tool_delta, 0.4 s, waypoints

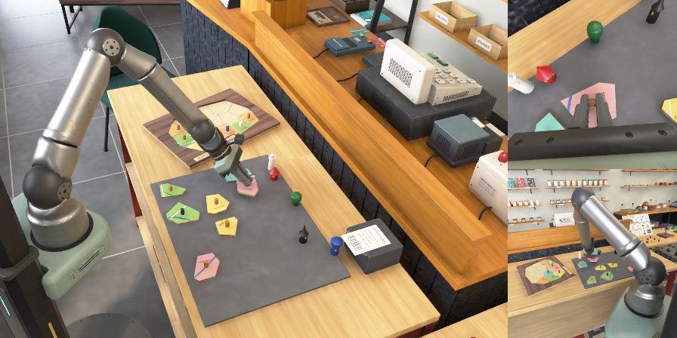R -6 1075 1203, 61 78 -14, -23 0 -97, 10. Base. Camera 1134, 1 65 76, 100 -1 0

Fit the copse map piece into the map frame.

R477347451521500473490 B500500500
